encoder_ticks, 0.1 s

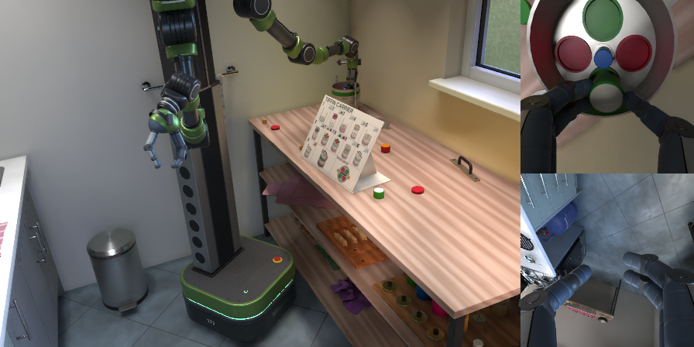R joints 47 9 133 -38 -89 -128, 351 -620 1180, 28 -42 -87, 36 88 -31, 36, tips 0 -27 145, 12 26 147, -12 26 147. L joints 77 40 51 -18 -54 -152, 210 887 943, 0 0 -100, -16 99 0, 32, tips 0 26 145, 12 -24 146, -12 -24 146. Torso joints 724. Base. Camera 1332 -1469 1762, -54 71 -45, 82 57 -9
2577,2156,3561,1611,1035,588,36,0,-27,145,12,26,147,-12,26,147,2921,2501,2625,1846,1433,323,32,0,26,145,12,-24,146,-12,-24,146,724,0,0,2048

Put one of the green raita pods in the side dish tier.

2577,2156,3561,1611,1035,588,36,0,-27,146,12,26,147,-12,26,147,2921,2497,2632,1847,1430,322,18,0,11,141,12,-10,142,-12,-12,143,724,0,0,2048
